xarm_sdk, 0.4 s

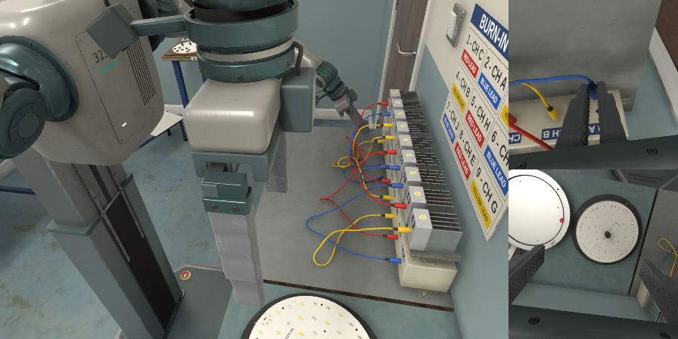R 463 -330 474, 0 0 -100, 0 100 0, 128. L 638 553 48, 59 1 -80, -1 100 0, 11. Base. Camera 522 -538 720, -22 75 -62, 97 21 -9
right.set_servo_cartesian([462.9, -329.9, 473.9, 179.9, -0.1, -180.0])
right.set_gripper_position(850)
left.set_servo_cartesian([638.4, 553.0, 48.0, -179.7, 36.4, -179.0])
left.set_gripper_position(74)
base.move(0.0, 0.0, 0.0)

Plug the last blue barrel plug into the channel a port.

right.set_servo_cartesian([463.1, -329.7, 473.9, 179.9, -0.1, -180.0])
left.set_servo_cartesian([651.4, 555.2, 48.2, -179.9, 37.1, -180.7])
left.set_gripper_position(0)
base.move(0.0, -0.1, 0.0)
